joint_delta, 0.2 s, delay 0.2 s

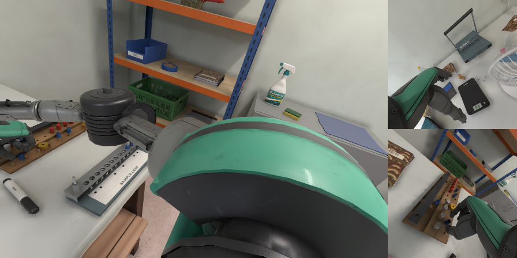R joints 91 29 -86 59 47 -105 120, 643 -322 790, -1 -7 -100, -4 -100 7, 10, tips 15 29 125, 15 65 126, 7 44 74, -10 40 66, -22 39 60. L joints 103 54 -45 106 73 -108 41, 516 242 1132, 0 0 -100, -100 0 0, 96, tips 15 12 123, 21 -106 124, 4 -106 125, -13 -107 122, -28 -104 102. Torso joints 167. Base. Head -72 30. Camera 128 -86 1228, 15 -82 -55, -93 -31 21

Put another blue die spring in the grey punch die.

R493498500496497507503490t500508500i501491500m500500500r500500500l501500500 B500500500 E500500
